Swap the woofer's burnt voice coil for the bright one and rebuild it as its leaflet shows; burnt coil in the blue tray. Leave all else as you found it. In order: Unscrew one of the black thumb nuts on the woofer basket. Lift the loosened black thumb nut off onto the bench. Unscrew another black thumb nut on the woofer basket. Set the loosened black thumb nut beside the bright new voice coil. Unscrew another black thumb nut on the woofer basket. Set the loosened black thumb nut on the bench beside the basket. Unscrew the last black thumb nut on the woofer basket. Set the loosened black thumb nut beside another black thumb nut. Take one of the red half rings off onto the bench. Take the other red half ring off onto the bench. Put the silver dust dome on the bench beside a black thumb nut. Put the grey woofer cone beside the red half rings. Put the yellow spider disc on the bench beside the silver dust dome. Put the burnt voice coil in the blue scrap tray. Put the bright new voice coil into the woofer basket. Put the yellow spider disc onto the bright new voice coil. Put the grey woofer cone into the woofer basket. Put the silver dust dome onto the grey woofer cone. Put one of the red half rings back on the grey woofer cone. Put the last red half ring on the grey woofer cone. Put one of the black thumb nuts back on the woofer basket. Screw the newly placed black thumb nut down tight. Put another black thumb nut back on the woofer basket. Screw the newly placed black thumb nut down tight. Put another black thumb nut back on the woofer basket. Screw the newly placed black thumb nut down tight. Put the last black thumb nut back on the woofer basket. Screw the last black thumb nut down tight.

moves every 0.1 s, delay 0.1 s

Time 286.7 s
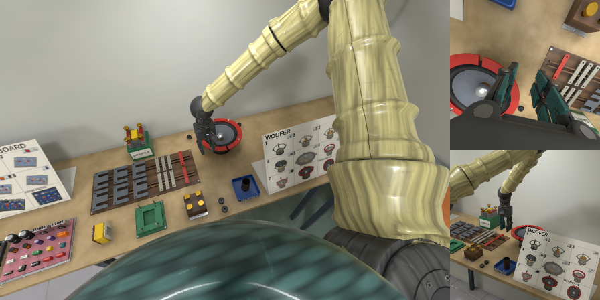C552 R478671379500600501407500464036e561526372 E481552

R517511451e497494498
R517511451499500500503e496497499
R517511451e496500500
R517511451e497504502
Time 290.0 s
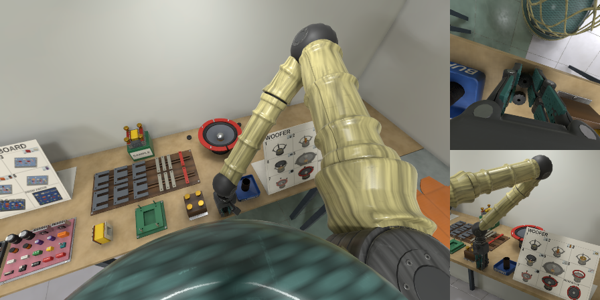C552 R499706324500600500407500464024e558559380 E481552

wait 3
R499490500
R500478501
R501465507
R502457514500498500500
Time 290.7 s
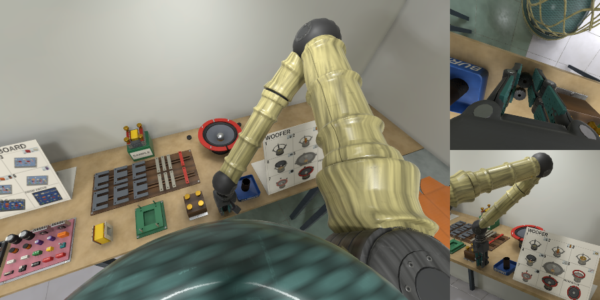C552 R499699325500600500407500464024e560550378 E481552

R504460523500487499500
R506469529500475499500
R506477536500468499500
R506482538500466499500e468445478
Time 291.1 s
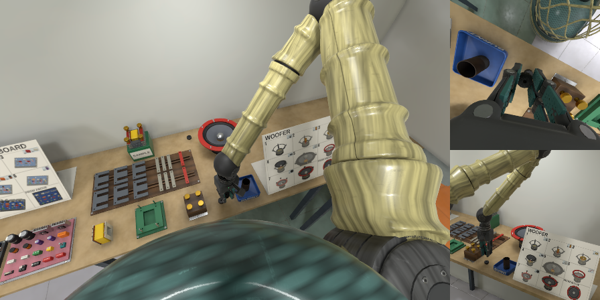C552 R500685334500600500416500446024e559530373 E481552

R507486538500468499500e464453479
R507490536500472499500e465464481
R506492535501474500500e467472483
R506492533501475500500e475479486
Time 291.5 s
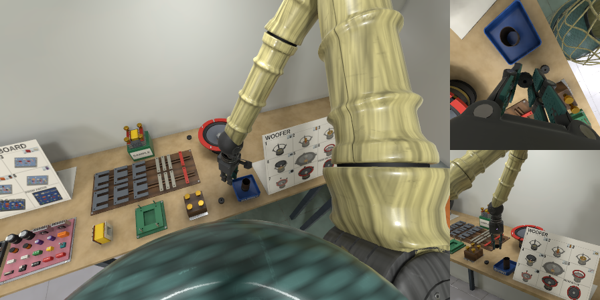C552 R504678351500600499450499414024e546509364 E481552

R506492530501477499500e502490494
R506493528500478499500e530502503
R507493530500477500500e543507505
R508492534500475500500e549511505
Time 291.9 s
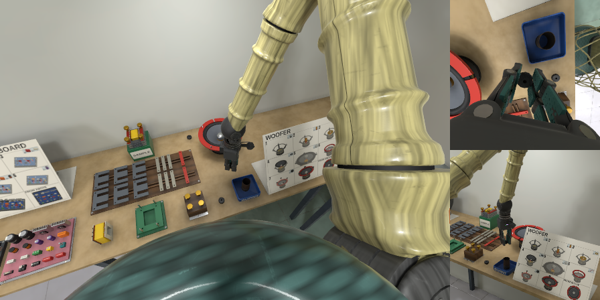C552 R506675364501600500483500402024e547504362 E481552

R508491537500472500500e551513504
R507490539501470500500e549515503
R508490542501468500500
R509490545500466500500
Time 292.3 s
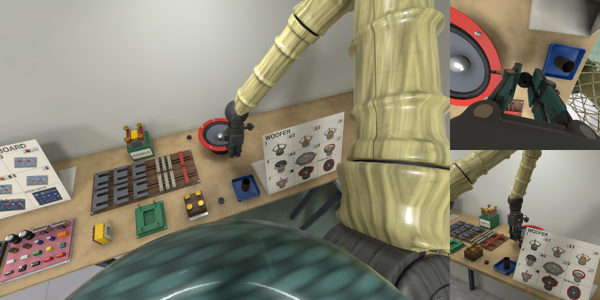C552 R509671380500600500524500403024e569510363 E481552

R510489546500466500500
R508490542501468500500e530520501
R506492531501476499500e520516501
R503495519501484500500e510509501
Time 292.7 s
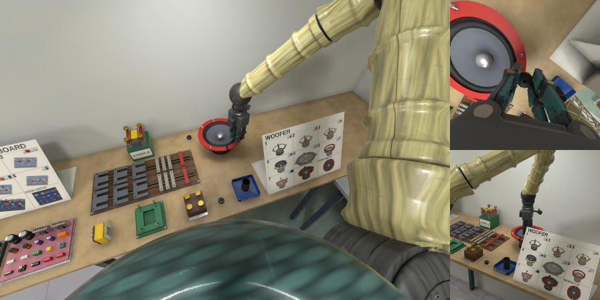C552 R513667400500600499568500426024e585520364 E481552

R500498508501492500500e503503501
R500499502
hold
hold
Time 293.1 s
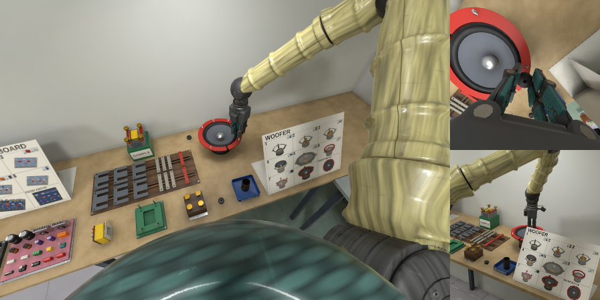C552 R514666405500600500578500437024e588522364 E481552

R502505501
R504510503
R504516502
R503518501
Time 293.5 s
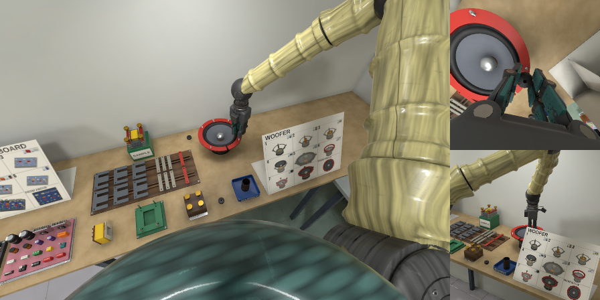C552 R515669406500600500578500437024e587525366 E481552

R501516500
R500511500
R499505500
hold
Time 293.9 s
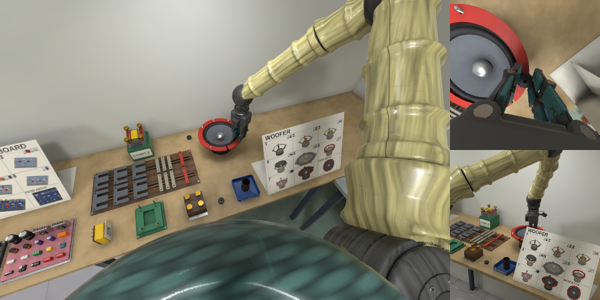C552 R516675406500600500578500437024e585527367 E481552

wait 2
R500500500
R500502500
R500503499
R499504499
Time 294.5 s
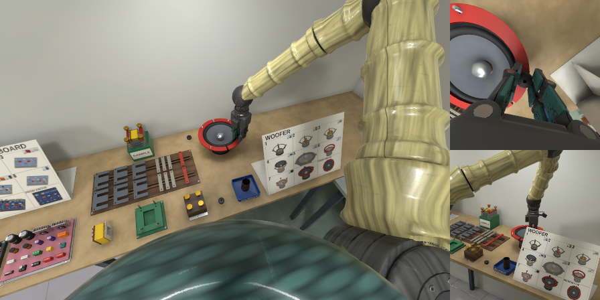C552 R516676407500600500578500437024e585528367 E481552

R499504500
R500504500
R500503500
hold
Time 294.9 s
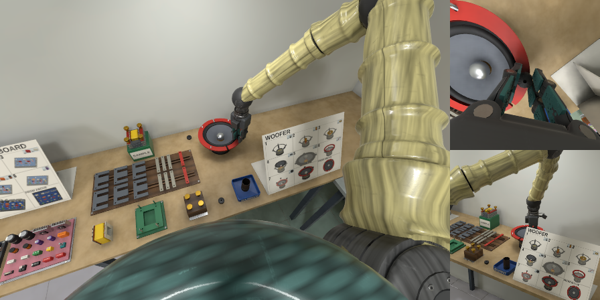C552 R516678407500600500578500437024e584529368 E481552

hold
R500500499500519500500e496497500
R500500499500539500500
R499500499500549500500
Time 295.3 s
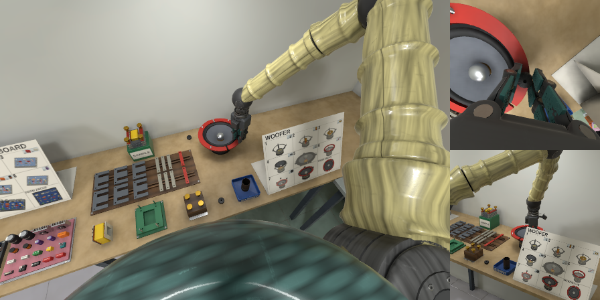C552 R516678407500600500570500428024e583528368 E481552

R499500500500553500500e478486500
R499500500500554500500
R499500500500554500500
R499500500500554500500
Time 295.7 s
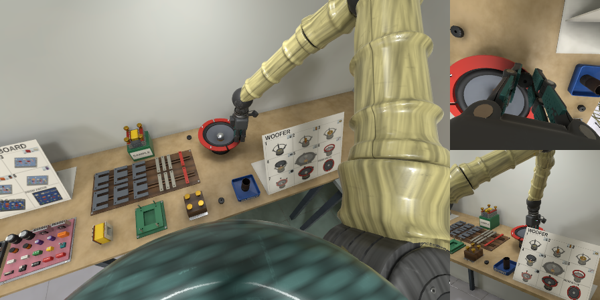C552 R516678407500600500499500400024e574522368 E481552

R499500499500555500500e468484497
R499500499500555500500
R499500499500554500500
R499500499500554500500
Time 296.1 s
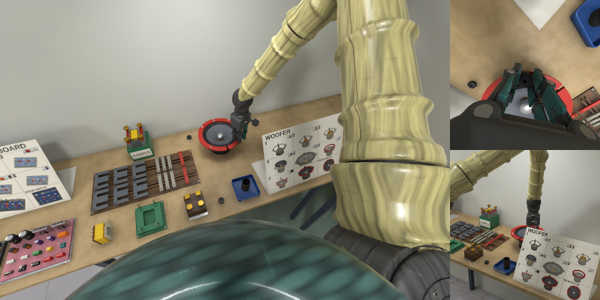C552 R516678407500600500418500442024e555514366 E481552

R499500499500554500500
R499500499500555500500e471493496
R499500499500555500500
R499500499500554501500
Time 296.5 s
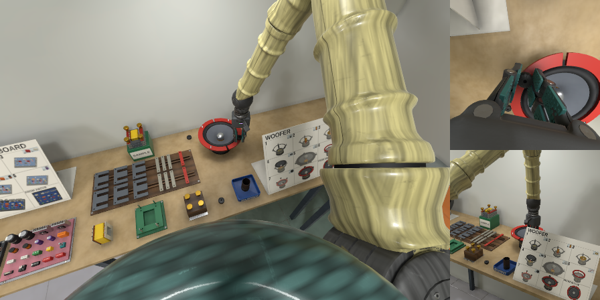C552 R516678407500600500401500512024e544511365 E481552

R499500499500554501500
R499500499500554500500
R499500499500553500500
R498499499500547500500
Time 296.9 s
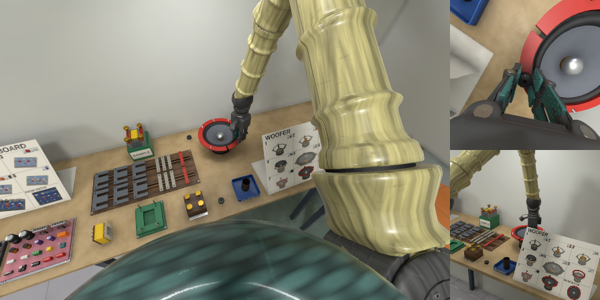C552 R516678407500600500442500582024e531509363 E481552

R499499499500535500513
R499499499500502500500
R499499499500470500500
R500500500500453500500e528501506
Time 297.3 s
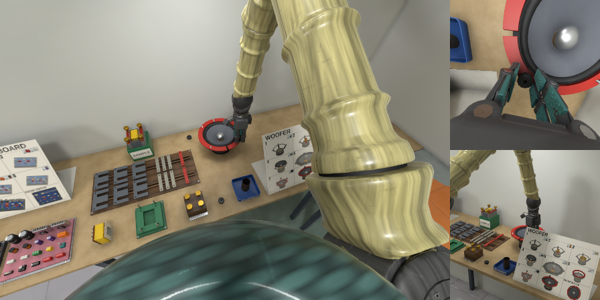C552 R516678407501600500482500598037e525509361 E481552

R501501501500447500500
R500500501500445500500
R499499499500445500500
R500499499500446500500
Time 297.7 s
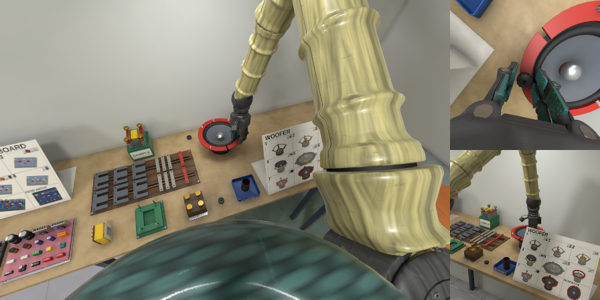C552 R516678407500600500418500558037e536510364 E481552

R501500500500446500500
R500500500500446500500e535509505
R500500500500446500500
R500500499500446499500
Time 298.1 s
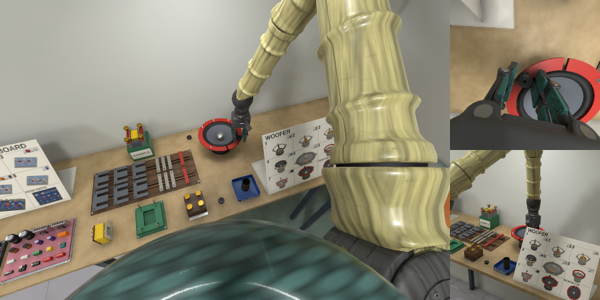C552 R516678407500600500403500478037e550512366 E481552

R500500499500446499500e535514504
R500500499500446500500
R500500500500446500500
R500500500500446500500
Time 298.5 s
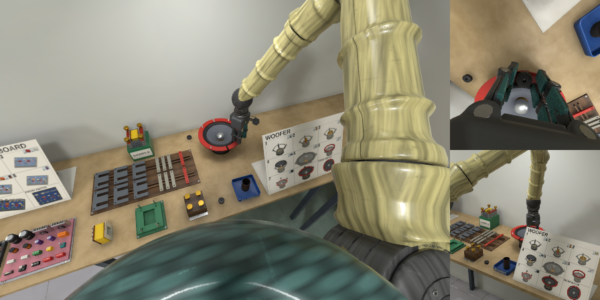C552 R516678406500600500451500413037e566518368 E481552

R499500500500446500500e532518501
R500500500500445500500
R500500500500447500500
R500500500500453500500e520514500
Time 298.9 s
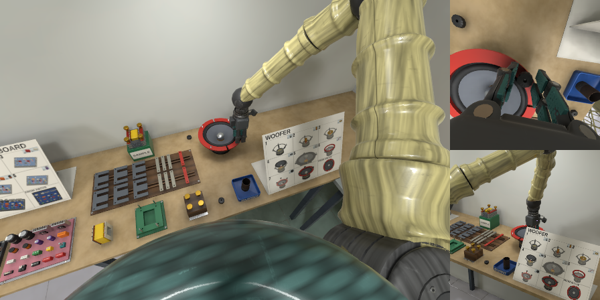C552 R516678407500600500532500405037e579525368 E481552

R500500499500465500482
R499499499500497500500
R499499499500530500500e490492500
R499499499500547500500
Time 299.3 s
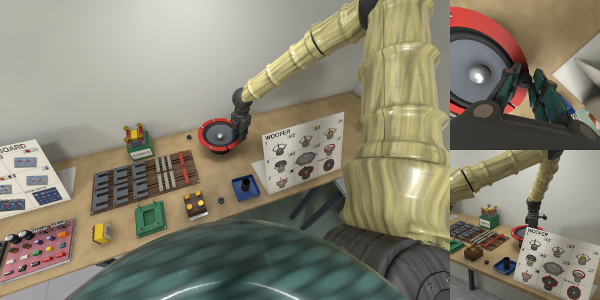C552 R516678406500600500569500428024e583529368 E481552

R499499500500553500500e478485500
R499499500500555500495
R499499500500555500500e472483499
R499499500500555500500
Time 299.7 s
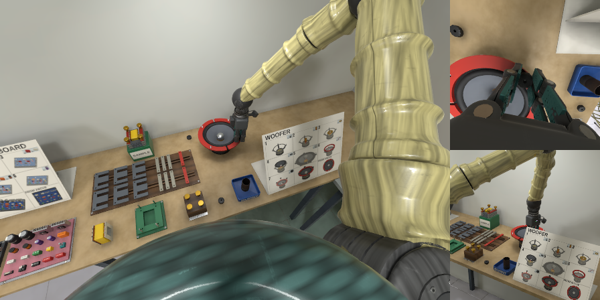C552 R516678407500600500499500400023e575523368 E481552

R499499500500555500500
R499499500500554500500e466485497
R499499500500554500500
R499499500500555500500e465488496
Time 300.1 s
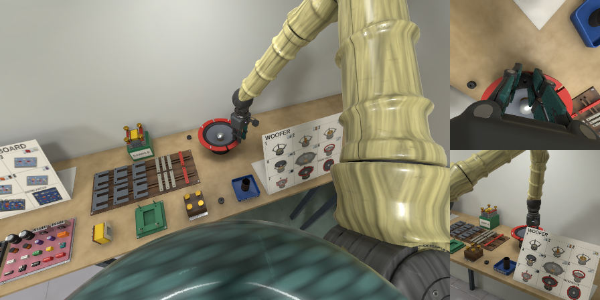C552 R516678407500600500425500434023e561516367 E481552

R499499500500555500500
R499499500500554500500
R499499500500554500500
R499499500500554500500e471495496
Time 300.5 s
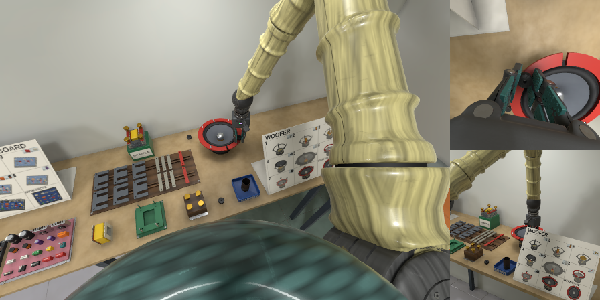C552 R516678407500600500401500512023e545511365 E481552

R499499500500554500500
R499499500500554500500
R499499500500553500500
R499499499500547500500
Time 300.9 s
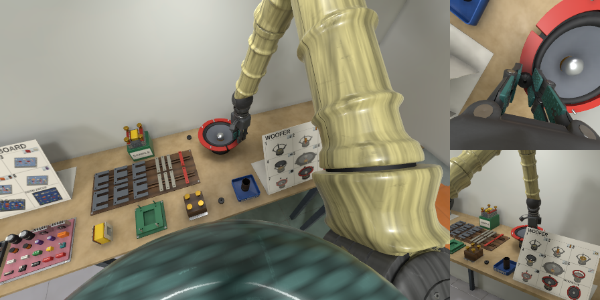C552 R516678407500600500442500581023e532510363 E481552

R499499499500538500500
R499499499500522500500
hold
hold
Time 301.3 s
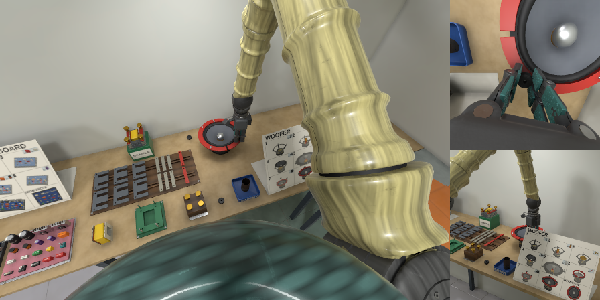C552 R516678407500600500494500600023e524509361 E481552

R499499499500480500514e514500503
R499499499500460500500
R500499500500450500500
R500500500500447500500
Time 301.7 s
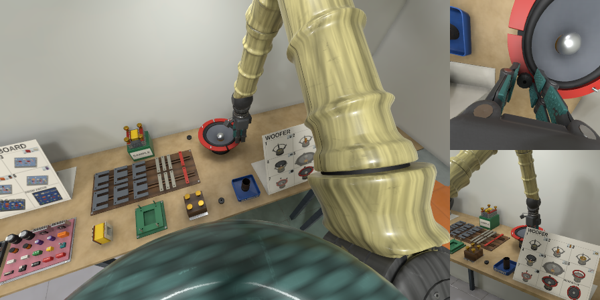C552 R516678407500600500467500594037e529509362 E481552

R500500500500446500500
R500500499500445500500e533504505
R500500499500445500500
R501500500500446500500
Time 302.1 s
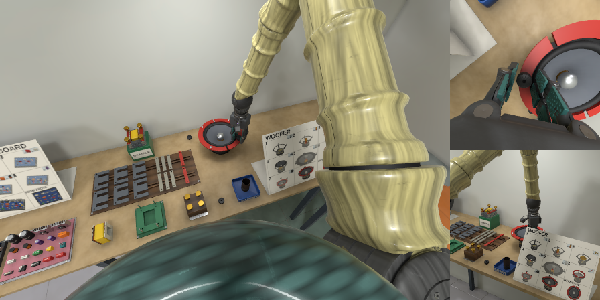C552 R516678406500600500408500539037e541511365 E481552

R500499500500446500500
R500500500500446500500e536510504
R500500500500446499500
R500500500500446500500e537513503
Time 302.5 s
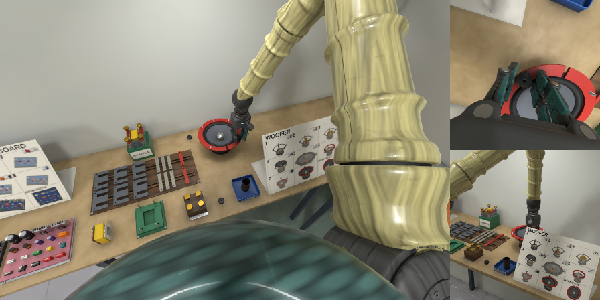C552 R516678407500600500409500458037e556514367 E481552

R499500499500446500500e539516503
R500500499500446500500
R500500500500446500500
R500500500500446500500e529517501
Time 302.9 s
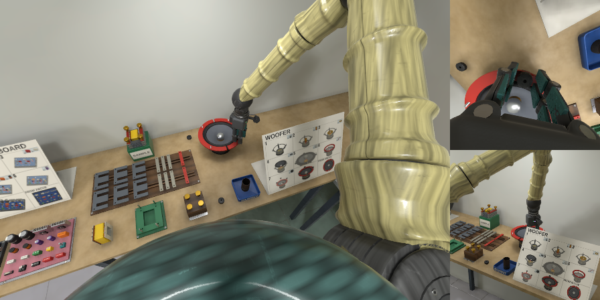C552 R516678406500600500470500405037e571521368 E481552

R500500499500446500500
R500499500500447500500e523516500
R499500500500453500500
R499500499500465500482e513510500
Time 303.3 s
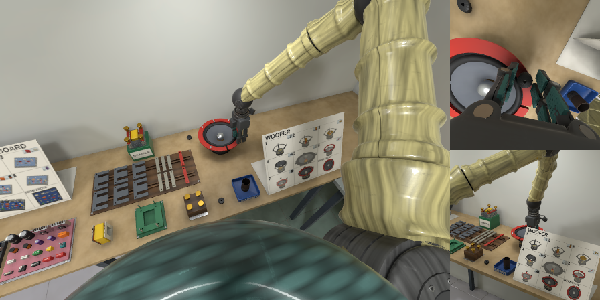C552 R516678407500600500557500418037e584529368 E481552

R499500499500497500500
R499500500500530500500
R500499499500547500500e483488500
R499499499501553500500
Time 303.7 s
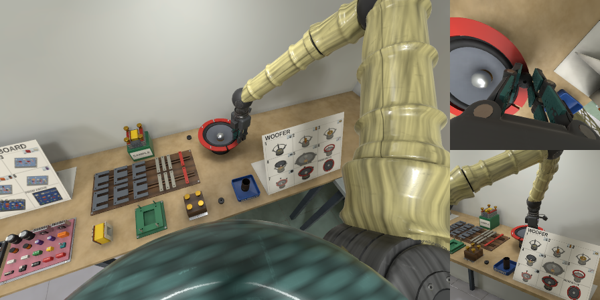C552 R516679407500600499549500413023e581527368 E481552

R499499500500555500494e476484499
R499499500500554500500
R499499500500555500500e471484499
R499499500500555500500
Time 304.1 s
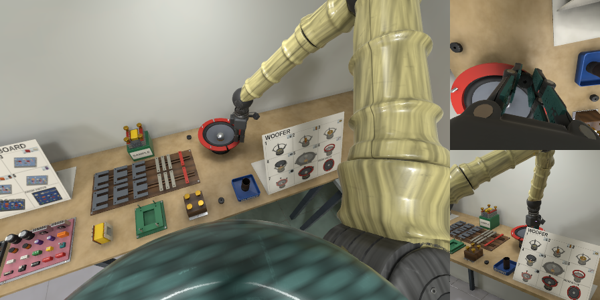C552 R516678407500600500478500402023e572521368 E481552

R499499500500555500500
R499499500500554500500e466486497
R499499500500554500500
R499499500500554500500
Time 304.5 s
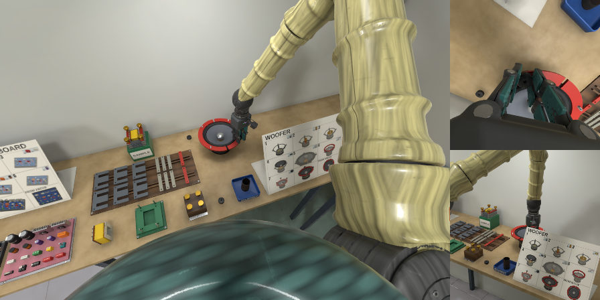C552 R516678406500600500413500451023e558515367 E481552

R499499500500555500500
R499499500500554500500e470494496
R499499500500554500500
R499499500500554500500
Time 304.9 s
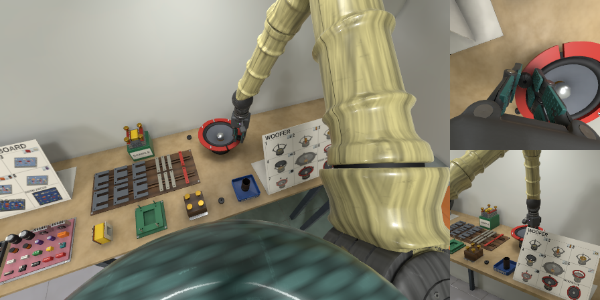C552 R516679406500600500405500532023e544511365 E481552

R499499500500554500500
R499499500500553500500
R499499500500547500500
R499499500500535500514e485499497
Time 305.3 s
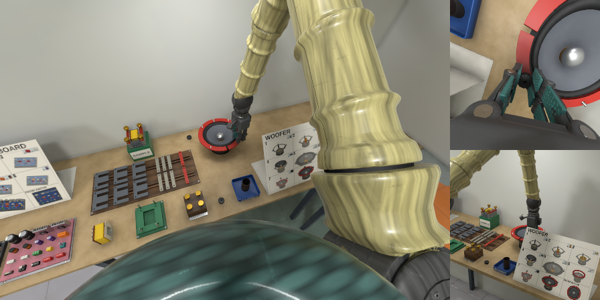C552 R516679407500600500460500591023e531510363 E481552

R500499500500502500500
R500499499500470500500
R500500499500453500500
R501500500501447500500
